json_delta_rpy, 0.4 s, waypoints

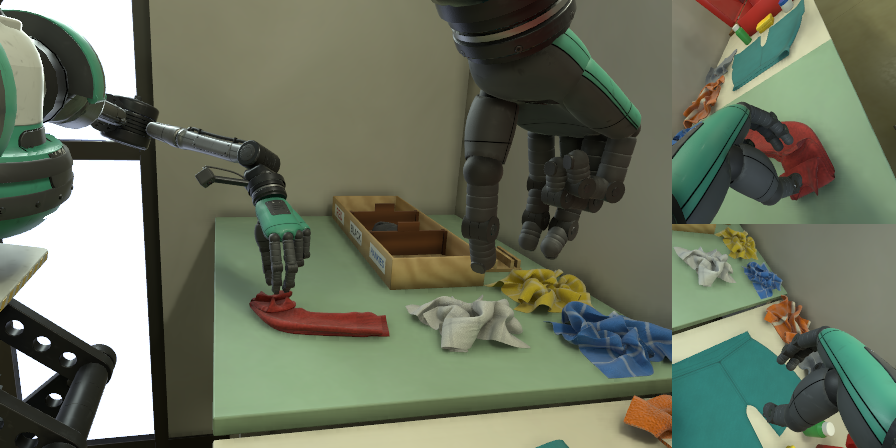R 503 -380 278, -1 1 -100, 89 45 0, 49, tips 15 15 125, 23 79 126, 6 79 126, -10 40 66, -22 39 59. L 406 141 52, 3 -12 -99, -25 96 -13, 35, tips 15 -21 124, 24 -71 125, 6 -72 125, -10 -40 66, -21 -39 59. Base. Camera 312 -685 377, 22 94 -26, 98 -21 4

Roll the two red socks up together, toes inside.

{"right": {"position": {"x": 0.1, "y": 0.0, "z": -0.3}, "thumb": {"thumb_x": 0.1, "thumb_y": -0.2, "thumb_z": 0.0}, "middle": {"middle_x": -0.1, "middle_y": -0.4, "middle_z": 0.0}, "ring": {"ring_x": -0.1, "ring_y": 0.1, "ring_z": -0.3}, "little": {"little_x": 0.4, "little_y": -0.6, "little_z": -0.8}}, "left": {"position": {"x": -1.1, "y": 2.8, "z": 10.6}, "rotation": {"roll": 3.2, "pitch": 0.9, "yaw": 0.0}, "grip": 0.46, "thumb": {"thumb_x": 0.2, "thumb_y": 4.3, "thumb_z": 0.0}, "index": {"index_x": 0.0, "index_y": -5.7, "index_z": 0.0}, "middle": {"middle_x": 0.0, "middle_y": -5.3, "middle_z": 0.0}, "ring": {"ring_x": -0.1, "ring_y": -0.1, "ring_z": -0.1}, "little": {"little_x": 0.2, "little_y": 0.1, "little_z": -0.3}}, "base": {"forward": 0.1, "left": 0.0, "turn_left": 0.0}}
